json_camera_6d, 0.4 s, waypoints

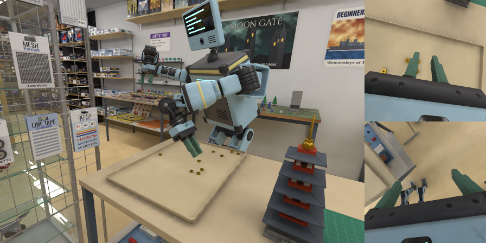R -240 -247 1218, -17 98 14, -58 -21 78, 110. L 55 117 701, 52 84 -15, -54 19 -82, 27. Base. Camera 386, 3 -97 -25
{"right": {"position": [-0.240, -0.247, 1.218], "rotation": [-0.794, -0.045, -0.606, -0.585, -0.214, 0.782], "gripper": 0.110}, "left": {"position": [0.055, 0.117, 0.701], "rotation": [0.659, -0.502, -0.560, -0.545, 0.195, -0.816], "gripper": 0.027}, "base": [0.000, 0.000, 0.000]}

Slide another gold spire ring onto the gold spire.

{"right": {"position": [-0.239, -0.247, 1.218], "rotation": [-0.794, -0.045, -0.606, -0.585, -0.214, 0.782], "gripper": 0.110}, "left": {"position": [0.037, 0.147, 0.731], "rotation": [0.661, -0.499, -0.561, -0.545, 0.194, -0.815], "gripper": 0.027}, "base": [0.000, 0.000, 0.000]}
